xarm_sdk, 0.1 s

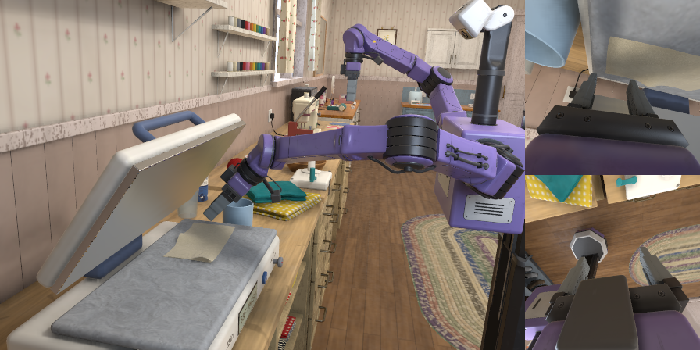R 420 -407 390, 0 0 -100, 0 -100 0, 94. L 697 295 145, 67 -1 -75, -5 100 -6, 55. Camera 336 1329 505, 22 -95 -24, -97 -24 4
right.set_servo_cartesian([420.0, -407.4, 389.8, -180.0, 0.0, 0.0])
right.set_gripper_position(850)
left.set_servo_cartesian([697.5, 294.7, 144.5, -175.7, 41.6, -174.1])
left.set_gripper_position(494)

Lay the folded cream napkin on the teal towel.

right.set_servo_cartesian([420.1, -407.8, 389.6, -180.0, 0.0, 0.0])
left.set_servo_cartesian([697.4, 292.5, 121.7, -176.1, 38.7, -174.4])
